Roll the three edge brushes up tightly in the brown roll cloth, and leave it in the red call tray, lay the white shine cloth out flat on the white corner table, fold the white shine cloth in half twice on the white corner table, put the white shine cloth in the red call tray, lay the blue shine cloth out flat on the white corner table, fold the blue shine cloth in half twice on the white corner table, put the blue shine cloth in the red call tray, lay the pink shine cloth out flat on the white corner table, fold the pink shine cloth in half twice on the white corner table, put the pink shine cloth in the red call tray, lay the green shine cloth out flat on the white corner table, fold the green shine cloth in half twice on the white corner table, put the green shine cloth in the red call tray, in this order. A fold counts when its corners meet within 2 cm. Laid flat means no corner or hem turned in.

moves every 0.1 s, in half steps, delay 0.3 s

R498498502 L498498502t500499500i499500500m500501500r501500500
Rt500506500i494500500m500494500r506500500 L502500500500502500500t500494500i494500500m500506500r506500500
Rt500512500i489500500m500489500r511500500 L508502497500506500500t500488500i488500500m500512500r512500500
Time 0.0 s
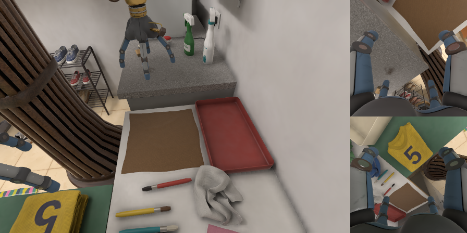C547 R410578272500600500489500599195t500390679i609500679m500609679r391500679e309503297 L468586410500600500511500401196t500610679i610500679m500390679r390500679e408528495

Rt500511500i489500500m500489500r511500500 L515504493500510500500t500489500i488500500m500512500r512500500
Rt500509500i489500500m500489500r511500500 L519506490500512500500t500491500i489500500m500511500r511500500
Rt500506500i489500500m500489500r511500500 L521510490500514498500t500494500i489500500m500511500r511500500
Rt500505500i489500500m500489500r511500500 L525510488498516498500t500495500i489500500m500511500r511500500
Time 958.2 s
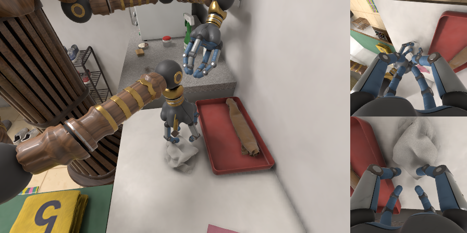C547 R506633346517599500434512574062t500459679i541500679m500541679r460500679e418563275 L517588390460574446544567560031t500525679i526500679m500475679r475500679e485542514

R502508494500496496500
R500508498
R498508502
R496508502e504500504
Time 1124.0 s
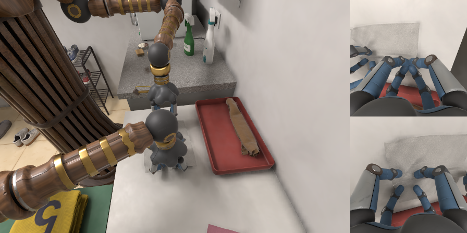C547 R491643325499597522567484572038t500468673i526500671m500526671r474500671e399566261 L485635369501597477425516565005t500514676i510502674m501489675r488499675e493548488

R498500498t500482508
R498506496i503500501m500504502r492500503
R498510496t500486505r495500502
R498510496t500493503i498500500m500498500r499499501
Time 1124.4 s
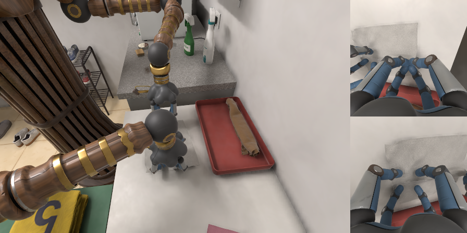C547 R491642325499597522567484572058t500463677i541500678m500541678r462500677e399565261 L485635369501597477425516565005t500514676i510501674m500490675r488499675e493548488

R498512494t500499501i496500499m500496499r502499500
Rt500506498i490500496m500489496r509499497
R498512496t500511496i481500493m500481492r517499493
R500508498t500515494i477500490m500476489r522499490
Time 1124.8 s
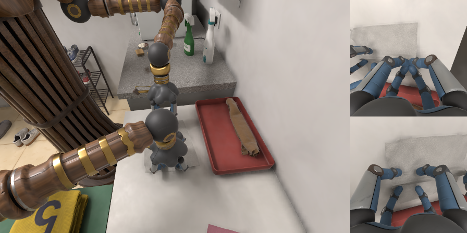C547 R491642324499598522567485572058t500463677i540500678m500540679r462501678e399565261 L485635369501597477425516565005t500514676i510501674m500490675r488499675e493548488

R500504500t500512495i480500491m500480491r519500491
R498500500t500507498i490500496m500490496r510500496
Rt500486507i519500510m500519510r481500510
hold
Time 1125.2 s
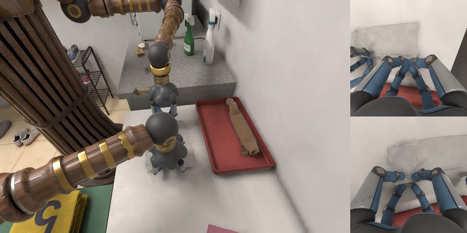C547 R491643323499597522567484572019t500479671i517500669m500517669r483500669e398566261 L485635369501597477426516565005t500514676i510502674m500489675r488499675e493548488

hold
R498500502t500488505r491500504
Rt500489505r492500504
R498504500t500489504r492500503
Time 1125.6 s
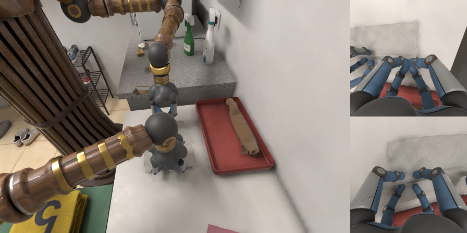C547 R491642323499597522567484572043t500471676i534500678m500533678r470500676e398566261 L485635369501597477426516565005t500514676i510502674m500489675r488499675e493547488

Rt500489504r492500503
Rt500489504r492499503
Rt500489504r492499503
Rt500489505
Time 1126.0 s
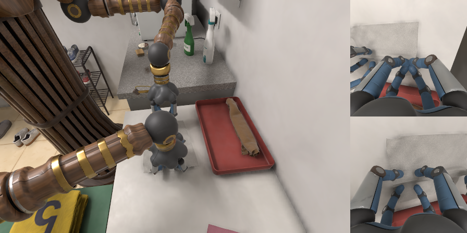C547 R491642324499597522567484572050t500466677i536500679m500535678r466501678e398566261 L485635369501597477425516565005t500514676i510501674m500490675r488499675e493548488

R498508498502500496500
R496508498501500488500
R496508498501500484500t500489504r494499502
R498508500503500484500t500488504i501500500m500501500
R500508502503500490500t500486504i502500500m500503500r500500499
R502508504t500487504i501500500m500502500r504500498
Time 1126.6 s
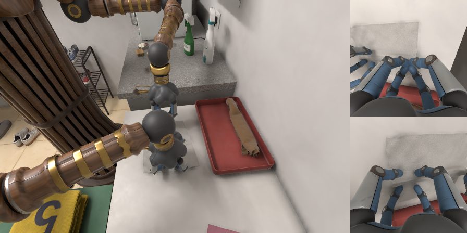C547 R491641324505597522566480572050t500465678i536500679m500535678r460500680e394566259 L485635369501597477426516565005t500514676i510501674m500490675r488499675e493548488

Rt500483503i504500500m500505500r501500498
R504510504t500486503i501500500m500501500r502500499
R504510504t500482503i505500500m500505500r496500500
R502510502t500485503i502500500m500502500r498500500
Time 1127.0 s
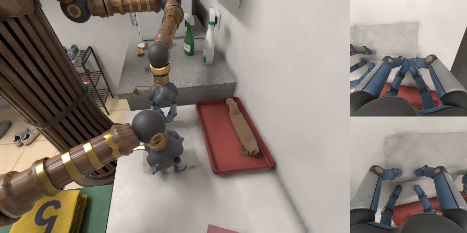C547 R491641324510597523565477572056t500462679i537500679m500537678r460500679e393567258 L485635369501597477425516565005t500514676i510502674m501489675r488499675e493548488

R502510502t500481503i506500500m500506501r494500500
R502508502m500504500
Rt500482503
hold
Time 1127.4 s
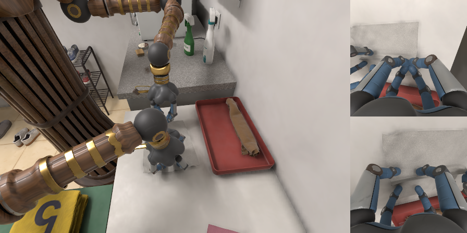C547 R492641325510597523565477572065t500457678i541500679m500541678r459500679e394567259 L485635369501597477425516565005t500514676i510502674m501489675r488499675e493548488

R498512498502500500500t500486503
R498512498502500504500t500487503
R500514498501498508500t500488503
R500516500501498512500
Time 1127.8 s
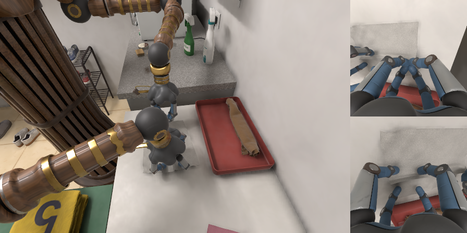C547 R493640326510597523565477572073t500453678i545500679m500545679r455500679e395567259 L485635369501597477425516565005t500514676i510502674m501489675r488499675e493548488

R502514500501500510500t500489503
R500514500501500508500t500488503
R498512500502500504500t500500501i494500498m500495499r506500498
R496512500502500502500t500506498i488500496m500489496r512500496
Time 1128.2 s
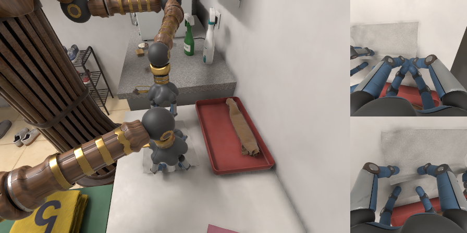C547 R493641325502597522567482572072t500453678i545500679m500545679r455500679e400566262 L485635369501597477425516565005t500514676i510502674m501489675r488499675e493548488

Rt500510497i484500494m500484494r516500494 L498498500
Rt500507498i489500496m500489496r511500496
Rt500502501i497500500m500497500r503500500
Ri503500503m500503503r497500503
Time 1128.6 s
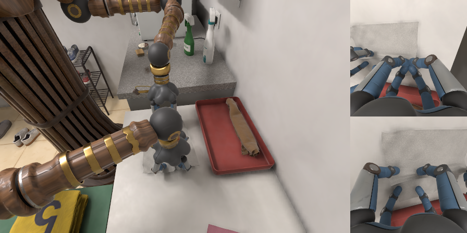C547 R493642325498598521568486572062t500457677i538500676m500538676r463500676e401566263 L485635369501597477426516565005t500514676i510502674m501489675r488499675e493548488

Rt500497502i505500503m500505503r495500503
Rt500497502i504500502m500504502r496500502
Rm500503502r497500502
Rt500496503i503500502m500503502r497500502
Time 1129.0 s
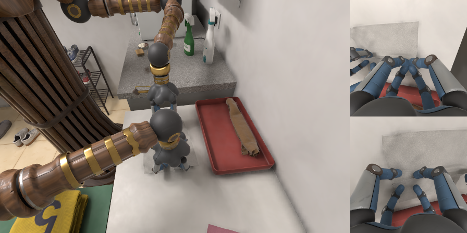C547 R493642325498598522567485572051t500463676i533500676m500533676r468500675e401566263 L485635369501597477426516565005t500514676i510502674m501489675r488499675e493547488

Ri502500501m500502501
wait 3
R496510502504500498500t500498501i498500499m500498499r500500501
R494514500t500504499i489500496m500489496r508500497e490512497
R494516500504500498500t500511496i480500491m500480491r518500492e494510498
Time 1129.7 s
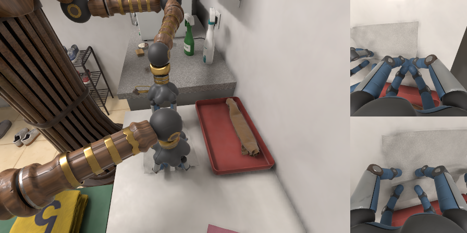C547 R493642325498598522567485572056t500462677i537500678m500538678r465500677e401566263 L485635369501597477426516565005t500514676i510502674m501489675r488499675e493548488

R498516500t500514494i475500488m500475488r523499488
Rt500511496i482500491r519500491
R500506502t500506499i489500496m500489496
R498502500t500503501i495500500m500495500r505500500
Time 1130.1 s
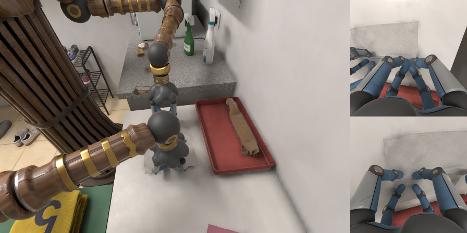C547 R492644324499597523567484572026t500474672i519500670m500520670r481500670e400567262 L485635369501597477426516565005t500514676i510502674m501489675r488499675e493548488

Rt500503501i496500500m500495500r504500500
R498502500t500503501i495500499m500495499r505500499
Rt500503500m500494498
R500504500t500502500i496501499m499495498r504500499
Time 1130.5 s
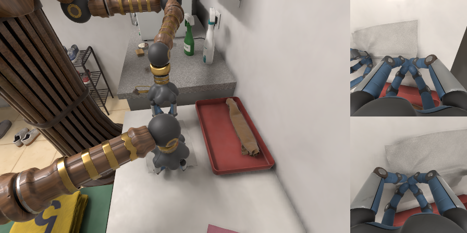C547 R492644324499597524567483572011t500481670i510499668m500511668r490500668e399567262 L485634369501597477426516565005t500514676i510502674m501489675r488499675e493547488

R500504500t500502501i497501500m499495499r504500500
R498504498t500501501m499496499
Rt500504499i494502497m499492496r507500497
R498506498t500504499m499491496
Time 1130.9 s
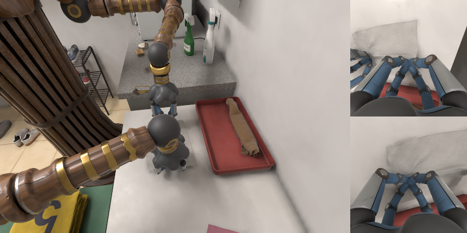C547 R492644324500597524567483572009t500483671i509498669m501512670r490500669e399567262 L485635369501597477426516565005t500514676i510502674m501489675r488499675e493548488

R500506498t500505498i492501496m499490495r508499496
R500506498t500506498i491501495m499488493r510499495
Rt500506497i491501495m499487492r511499494
R498508498t500507497i490502494m499486492r511499494
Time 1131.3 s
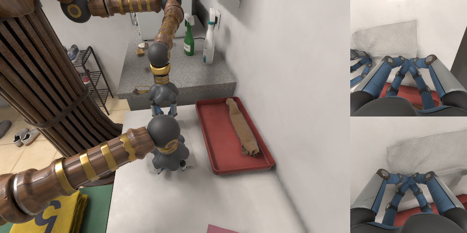C547 R492644323500597524567483572008t500484672i508499669m501512671r491501670e399567262 L485635369501597477426516565005t500514676i510502674m501489675r488499675e493548488

R498508498
R498508498r512498494
R498508498t500507496m498485491r512498493
R498510496i490502494
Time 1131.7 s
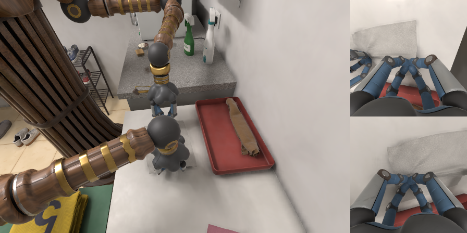C547 R493644323500597524567482572007t500485672i507498670m502512672r491502670e398567262 L485635369501597477426516565005t500514676i510502674m501489675r488499675e493548488

Rr512498493
R498510496i489502494
hold
R498510496t500507496m498484490
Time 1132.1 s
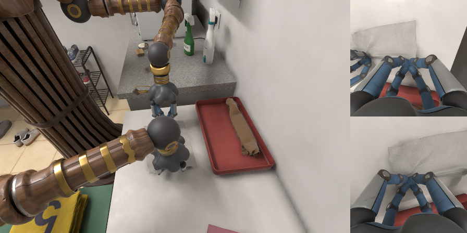C547 R493644322500597524567482572007t500485672i507498670m502512672r492502670e398567261 L485635369501597477425516565005t500514676i510502674m500489675r488499675e493548488

R498510494
hold
R498508494r512497493
hold
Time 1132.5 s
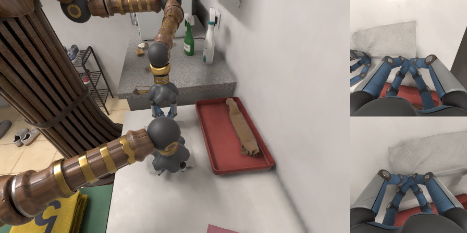C547 R493644322500597524567482572007t500486672i506499670m502512673r492503671e398567261 L485635369501597477426516565005t500514676i510501674m500490675r488499675e493548488

hold
R498506496
hold
R498504496t500508496
R498502498
R498502498i489501493m497483490r513498492
